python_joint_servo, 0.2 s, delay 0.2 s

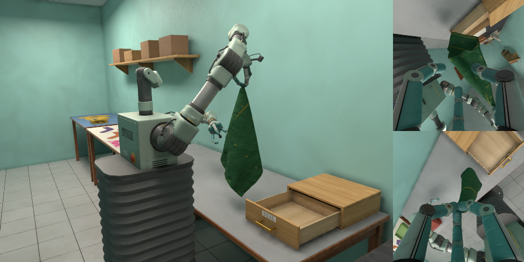R joints 145 17 -108 62 -95 127 -10, 495 -113 628, 23 8 -97, -96 -16 -24, 1, tips 0 -9 143, 7 2 142, -9 2 142. L joints 82 39 -79 56 -67 113 -37, 552 167 310, -29 -88 -37, 95 -32 0, 57, tips 0 37 147, 32 -18 147, -32 -18 147. Torso joints 410. Base. Camera -449 -1204 691, 51 84 -20, 85 -52 -3
right.servo_j([2.536, 0.299, -1.886, 1.080, -1.654, 2.221, -0.180])
right.gripper.move(0.001)
right.move_thumb(0.000, -0.009, 0.143)
right.move_index(0.007, 0.002, 0.142)
right.move_middle(-0.009, 0.002, 0.142)
left.servo_j([1.435, 0.681, -1.387, 0.978, -1.166, 1.967, -0.641])
left.gripper.move(0.057)
left.move_thumb(0.000, 0.037, 0.147)
left.move_index(0.032, -0.018, 0.147)
left.move_middle(-0.032, -0.018, 0.147)
torso.move(0.410)
base.move(0.000, 0.000, 0.000)

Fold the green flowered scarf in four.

right.gripper.move(0.027)
right.move_thumb(0.000, 0.014, 0.127)
right.move_index(-0.022, -0.013, 0.115)
right.move_middle(0.022, -0.013, 0.115)
left.move_index(0.031, -0.018, 0.147)
left.move_middle(-0.031, -0.018, 0.147)
